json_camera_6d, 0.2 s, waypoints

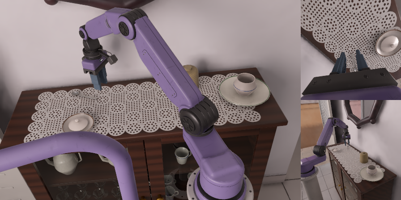R -187 -63 1155, 8 76 64, -40 61 -68, 32. Camera 771, -8 -76 -65
{"arm": {"position": [-0.187, -0.063, 1.155], "rotation": [0.914, 0.200, -0.354, -0.398, 0.614, -0.682], "gripper": 0.032}}

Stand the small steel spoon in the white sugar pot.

{"arm": {"position": [-0.220, -0.057, 1.179], "rotation": [0.928, 0.185, -0.323, -0.366, 0.621, -0.693], "gripper": 0.032}}
